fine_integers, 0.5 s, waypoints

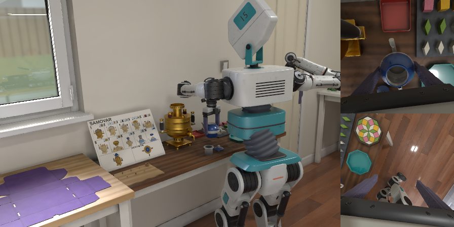R 221 -360 299, 0 0 -100, -85 -53 0, 128. L 508 10 81, 0 0 -100, 36 -93 0, 103. Base. Camera -1276 957 730, 91 -33 -25, -35 -93 -4
22060,-35970,29856,-27439,15224,-2,12800,50837,1039,8079,30830,5812,41,10307,0,0,0

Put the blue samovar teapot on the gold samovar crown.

22028,-35952,29849,-27439,15223,-11,12800,51127,2592,27494,28331,13514,37,9308,-1,-2,-2
